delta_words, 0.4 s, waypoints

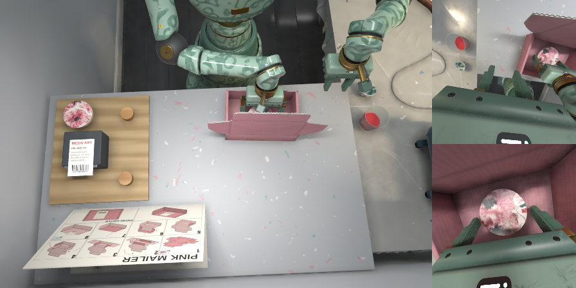R 137 1057 373, -1 95 -32, -100 0 3, 110. L 330 883 398, 0 99 -13, -100 0 2, 40. Base. Camera 1086, -1 97 25, 100 1 0

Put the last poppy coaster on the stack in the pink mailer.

R up 10 near 1 tipaway 0 open 1 L near 1 B500500500
